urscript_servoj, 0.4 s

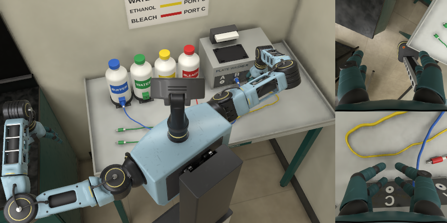R joints 57 109 -89 82 107 -60 -93, 245 -672 76, 4 -1 -100, 48 88 0, 17, tips 19 -18 129, 19 15 129, -19 16 129, -19 -16 129. L joints 101 77 -77 108 -80 112 -57, 409 364 317, 0 0 -100, 0 -100 0, 112, tips 19 66 131, 19 -66 131, -19 -66 131, -19 66 131. Torso joints 770. Base. Camera -389 349 1325, 50 -35 -79, -62 -79 -4
servoj([0.9995, 1.9071, -1.5587, 1.4345, 1.8593, -1.0399, -1.6197]) # right
rq_move(215) # right
set_thumb([0.019, -0.018, 0.129]) # right
set_index([0.019, 0.015, 0.129]) # right
set_middle([-0.019, 0.016, 0.129]) # right
set_ring([-0.019, -0.016, 0.129]) # right
servoj([1.7560, 1.3375, -1.3423, 1.8805, -1.3971, 1.9463, -0.9902]) # left
rq_move(0) # left
set_thumb([0.019, 0.066, 0.131]) # left
set_index([0.019, -0.066, 0.131]) # left
set_middle([-0.019, -0.066, 0.131]) # left
set_ring([-0.019, 0.066, 0.131]) # left
set_torso([0.770])
set_base([0.000, 0.000, 0.0000])

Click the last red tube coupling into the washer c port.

servoj([0.9601, 2.0439, -1.4073, 1.7967, 1.7488, -1.1179, -0.8129]) # right
rq_move(186) # right
set_thumb([0.019, -0.023, 0.132]) # right
set_index([0.019, 0.024, 0.131]) # right
set_middle([-0.019, 0.023, 0.131]) # right
set_ring([-0.019, -0.024, 0.131]) # right
servoj([1.7570, 1.3352, -1.3418, 1.8775, -1.3967, 1.9478, -0.9904]) # left
